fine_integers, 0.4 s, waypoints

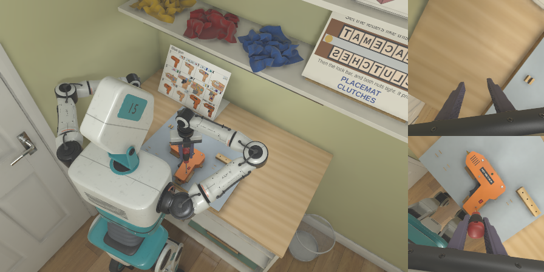R 329 -108 214, 0 0 -100, 55 -84 0, 32. L 515 270 92, 0 0 -100, 53 -85 0, 55. Base. Camera -336 -453 1342, 56 22 -79, 42 -91 4
32857,-10795,21372,30094,8936,-89,3242,51469,27022,9164,30172,8736,24,5463,0,0,0

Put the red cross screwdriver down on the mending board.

34399,-12146,22436,29511,10466,357,2189,51491,27015,9163,30173,8737,23,5463,1,-3,-2
